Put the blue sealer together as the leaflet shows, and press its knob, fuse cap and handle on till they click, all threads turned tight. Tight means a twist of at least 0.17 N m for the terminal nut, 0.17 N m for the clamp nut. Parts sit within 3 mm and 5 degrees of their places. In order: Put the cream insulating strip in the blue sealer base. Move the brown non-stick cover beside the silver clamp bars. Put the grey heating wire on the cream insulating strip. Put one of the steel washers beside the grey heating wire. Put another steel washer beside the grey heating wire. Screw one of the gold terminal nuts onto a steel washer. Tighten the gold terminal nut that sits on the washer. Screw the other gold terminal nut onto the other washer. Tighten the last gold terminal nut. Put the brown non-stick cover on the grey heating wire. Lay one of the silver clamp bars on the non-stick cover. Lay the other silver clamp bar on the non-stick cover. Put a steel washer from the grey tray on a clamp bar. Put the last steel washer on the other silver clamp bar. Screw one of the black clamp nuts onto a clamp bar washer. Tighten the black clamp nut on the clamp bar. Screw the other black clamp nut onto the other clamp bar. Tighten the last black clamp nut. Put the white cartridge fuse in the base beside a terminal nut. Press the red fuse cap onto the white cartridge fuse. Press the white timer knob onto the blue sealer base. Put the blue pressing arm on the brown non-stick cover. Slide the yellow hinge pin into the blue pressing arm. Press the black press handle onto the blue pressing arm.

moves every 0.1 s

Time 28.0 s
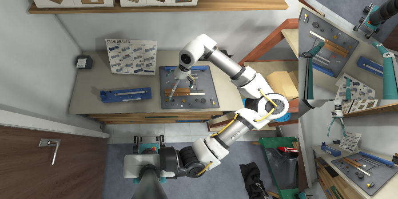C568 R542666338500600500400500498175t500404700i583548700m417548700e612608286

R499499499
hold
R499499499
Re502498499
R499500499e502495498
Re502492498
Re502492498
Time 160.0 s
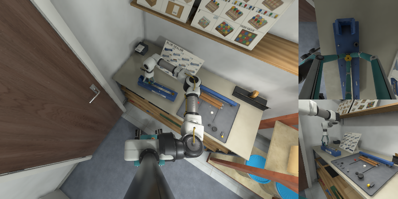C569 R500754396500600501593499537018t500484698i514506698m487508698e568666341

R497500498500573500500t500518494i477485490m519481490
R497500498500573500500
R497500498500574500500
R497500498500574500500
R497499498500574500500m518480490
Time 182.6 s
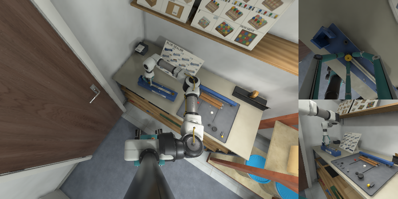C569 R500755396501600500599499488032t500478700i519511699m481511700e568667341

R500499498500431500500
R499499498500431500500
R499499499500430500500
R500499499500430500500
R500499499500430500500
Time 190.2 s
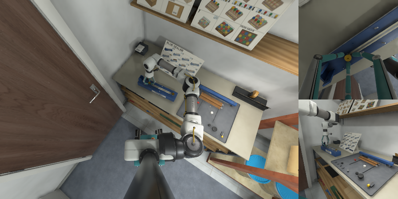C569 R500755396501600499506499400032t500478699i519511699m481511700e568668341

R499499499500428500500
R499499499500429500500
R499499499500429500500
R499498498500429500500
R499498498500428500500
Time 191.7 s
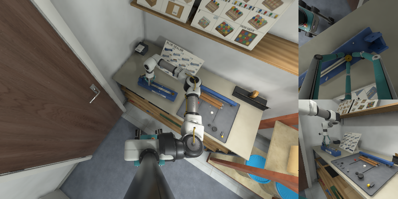C569 R500755396499600501500499600029t500479699i518510699m482510700e569667341

R500499499500481500500t500505500
R499499499500493500500t500505500i496498500m504497500
Ri501500500m503498500
Rt500505498i493496498m507495497
Rt500512495i484490494m517490493
Rt500513495i482489493m519489492
Rm518490493
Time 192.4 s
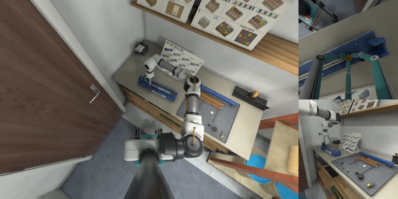C569 R500755396499600501490499599018t500485699i514509699m487508699e569667341

R499498498500508500500t500513496
R499498498500524500500m518489492
R499498498500541500500t500513495i483489493
R499498499500556500500t500514495i482489492m518487491
R499498499500564500500i481489492
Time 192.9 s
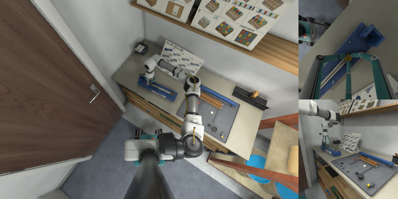C569 R500755396499600501539499592018t500485698i514508699m487509699e569667341

R499498499500567500500i480489492m519486492e499498500
R499498499500568500500t500516494i479488491m520485491
R499498499500569500500t500518494i476487490m522484490
R499498499500569500500t500518493i476487489
R499498499500569500500m522484489
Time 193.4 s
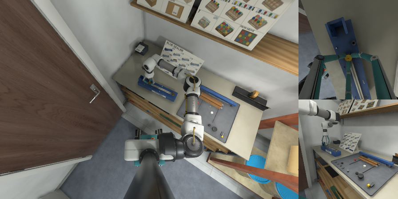C569 R500756396500600501599500515018t500485698i514508699m488508699e569667341

R499498499500569500500
R499498499500569499500
R499498499500569499500
R499498499500569499500
R500498499500569500500
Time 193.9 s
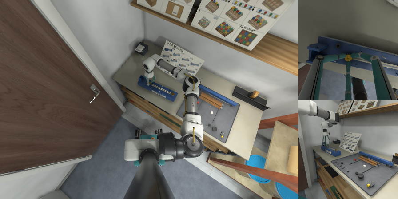C569 R500756396501600500564499423018t500485698i514508698m487508699e568668341

R500498499500569500500
R500498499500570500500
R500498499500570500500
R500498498500569500500
R500498498500569499500
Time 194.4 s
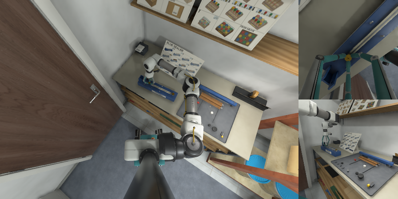C569 R500756396500600499467499406018t500485698i513508698m487508699e568669341

R500498498500569499500i478487490m523484489
R500498498500569499500
R500498498500565500500
R500498498500559500500
R500498498500553500500i477488490m521482489
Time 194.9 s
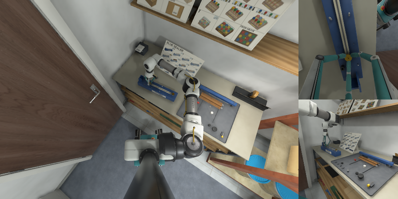C569 R500756396499600499404499473018t500485698i514507698m488509699e569670340

R500497497500548500500
R500497497500545500500i476489490m520480489
R500497497500541500500
R499498497500535500500t500518494i475490490m520478489e499498501
R498498497500528500500i473491489m522484489
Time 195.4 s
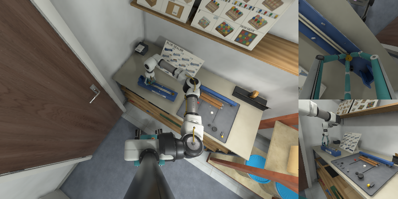C569 R500756396499600500406499533017t500486698i516506699m486504698e569671340

R498498498500520500500
Rm523488490
R498498498499505500500t500508498i486496496m512493496
Rt500499500i499500500m500499500
R497498497500501500500i500501500m499499500
